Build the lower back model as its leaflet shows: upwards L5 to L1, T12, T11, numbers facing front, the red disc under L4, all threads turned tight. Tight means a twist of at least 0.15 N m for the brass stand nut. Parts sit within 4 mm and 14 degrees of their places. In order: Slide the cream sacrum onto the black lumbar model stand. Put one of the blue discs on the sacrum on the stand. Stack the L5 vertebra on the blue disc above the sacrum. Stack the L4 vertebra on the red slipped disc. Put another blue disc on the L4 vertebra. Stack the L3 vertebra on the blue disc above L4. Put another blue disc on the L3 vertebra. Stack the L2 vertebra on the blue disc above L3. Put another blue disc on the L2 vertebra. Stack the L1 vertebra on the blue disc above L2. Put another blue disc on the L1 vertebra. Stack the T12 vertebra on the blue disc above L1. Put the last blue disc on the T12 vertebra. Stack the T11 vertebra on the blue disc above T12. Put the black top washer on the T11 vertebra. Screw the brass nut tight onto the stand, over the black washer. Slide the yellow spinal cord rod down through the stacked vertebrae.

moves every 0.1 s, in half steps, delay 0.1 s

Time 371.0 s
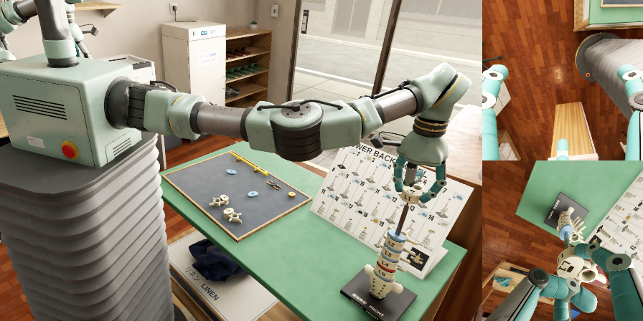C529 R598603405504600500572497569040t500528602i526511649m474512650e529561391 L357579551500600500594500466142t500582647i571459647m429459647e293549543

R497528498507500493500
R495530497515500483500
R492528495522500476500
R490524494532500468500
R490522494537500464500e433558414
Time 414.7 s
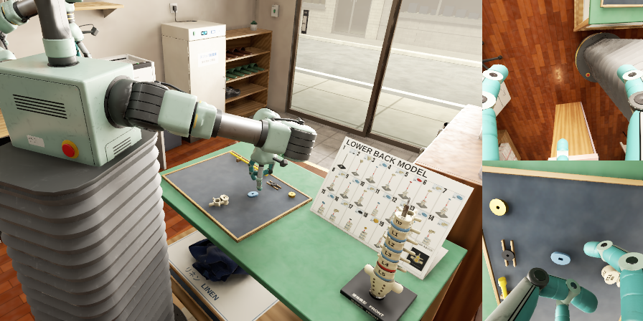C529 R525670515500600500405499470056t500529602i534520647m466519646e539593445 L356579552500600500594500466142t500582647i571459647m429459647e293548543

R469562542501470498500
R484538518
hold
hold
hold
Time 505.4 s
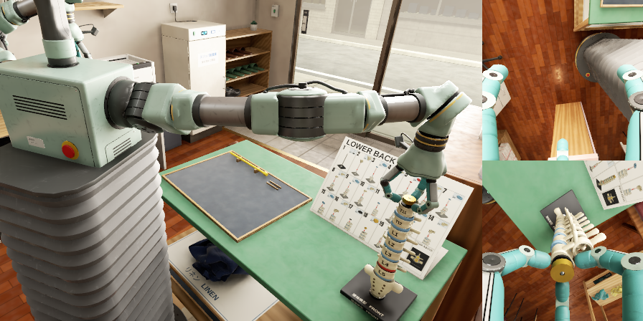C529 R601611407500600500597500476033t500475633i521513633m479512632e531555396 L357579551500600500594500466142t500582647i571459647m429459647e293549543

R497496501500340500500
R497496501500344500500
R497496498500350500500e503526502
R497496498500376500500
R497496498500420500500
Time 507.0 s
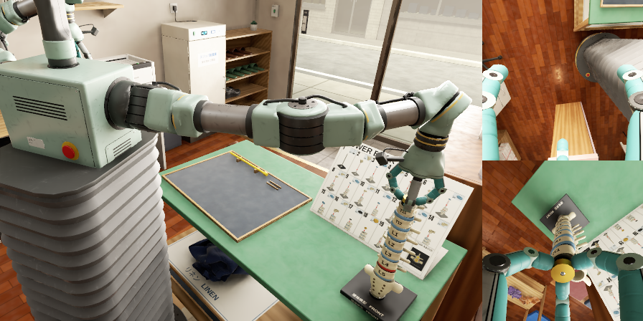C529 R601611407499600500550501587023t500480633i517510633m482510633e532561396 L357579551500600500594500466142t500582647i571459647m429459647e293549543

Rt500500499i498499498m502499499
Rt500504497i493496495m506497496
Rt500507496i490495493m509495493
R497496498500520500500m508496494
R497494498500558500500i491495494m508496495
R497494498500596500500i491495495
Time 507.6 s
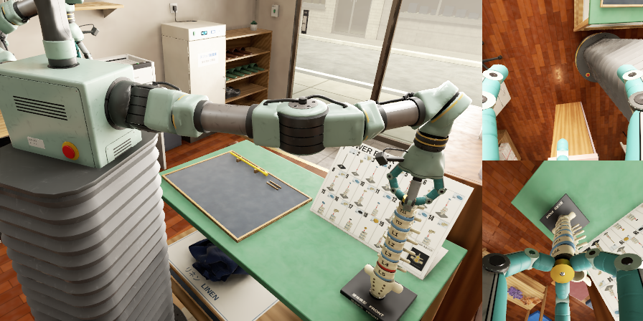C529 R601612407499600500553501585021t500481631i516509632m484509631e532561396 L357579551500600500594500466142t500582647i571459647m429459647e293549543

R496494500500626500500
R496494500501642498500
R496496500501650498500t500506497i489495494m509495495
R496496500500652500500t500507496i488494492m510494494e498482503
R496496500500654500500t500508496i487493492m511493493
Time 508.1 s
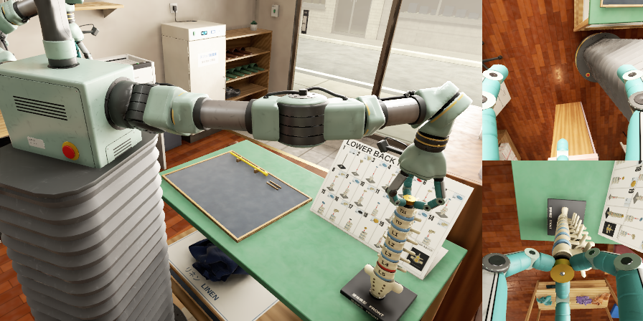C529 R601612407499600500598501517021t500481632i516509632m484509632e531557396 L357579551500600500594500466142t500582647i571459647m429459647e293549543

R496496500500654500500
R496496500500654500500t500506497i489495493m510495494
R496496500500654500500t500505497i490496494m508496495
R497496501500654500500m507496496
R498496499500654500500m507495496e499480509
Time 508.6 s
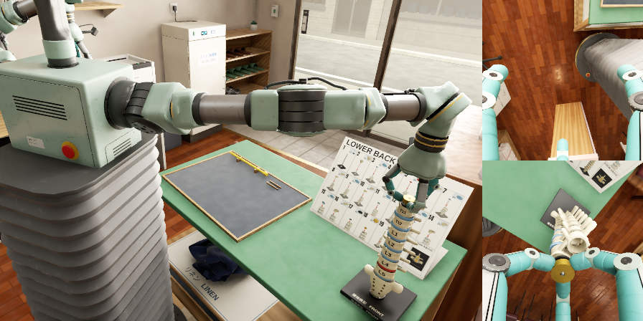C529 R600612406500600501567501426020t500481632i516508632m485510632e531553396 L357579551500600500594500466142t500582647i571459647m429459647e293549543

R498496499500654500500t500506497i488496493m508494495
R498496499500650500500i487497493m508492494
R497496498500644500500t500507496i486499492m509489492
R494496499498618499500i485502492m508486492
R496496500500492500500i485503493m507485493
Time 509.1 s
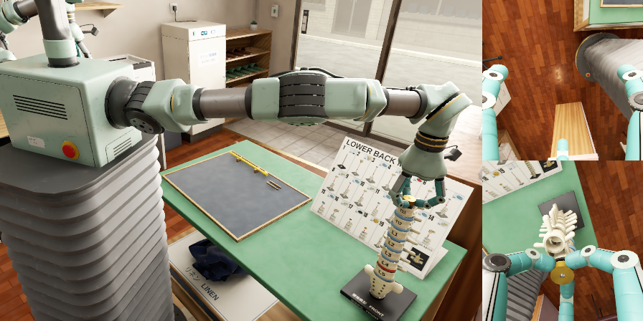C529 R601612407500600501476501403019t500482631i516503631m487514632e531548398 L357579551500600500594500466142t500582647i571459647m429459647e293549543

Ri484504493m506484493
R496496500i484505492
hold
hold
R494496499500504500500
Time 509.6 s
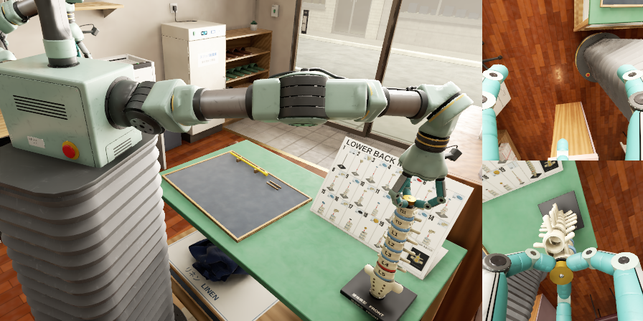C529 R601612407500600501487501401019t500482631i514506631m484511632e531548398 L357579551500600500594500466142t500582647i571459647m429459647e293549543

R494496499500514500500i486503493m509486492
R494496499500526500500
R493496500501532498500
R493496500499538497500
R493496500501540498500i485504493m508485491
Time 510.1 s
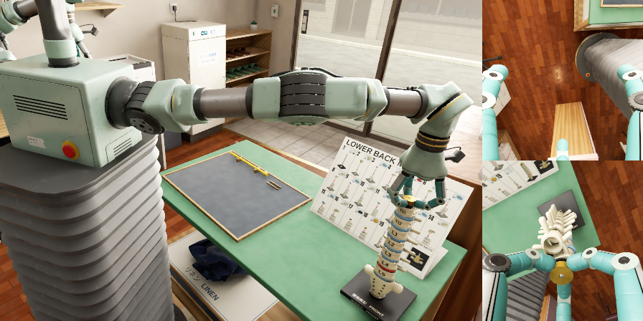C529 R601612407500600501475501403019t500482631i515506631m484512632e531548399 L357579551500600500594500466142t500582647i571459647m429459647e293549543

R493496500500538500500
R497496501500532500500i490496494m508485491
R497498501500522500500t500509495i492494495m507486492
hold
hold
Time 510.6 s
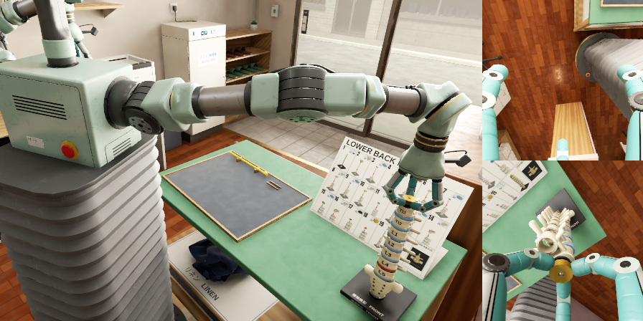C529 R601611406500600500455500410020t500481632i511513631m485510632e531546399 L356579551500600500594500466142t500582647i571459647m429459647e293549543

hold
Ri492494495
hold
Rt500507496i494495496m507492494
Rt500502499i498498499m502496499
Rt500499500i500501500m499500500
Rt500498500i501501500m498500500
R499498502t500497500i502502500m497501500
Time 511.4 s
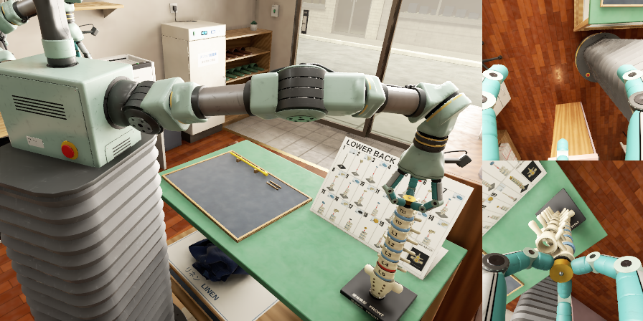C529 R601611406500600501454501411022t500480632i513512632m485512632e531546399 L356579551500600500594500466142t500582647i571459647m429459647e293549543

Rt500496500i503502500m496501500
Rt500495500i509502500m493502500
Ri509501500m492501499
Ri507499500m495501500
Rm498500500
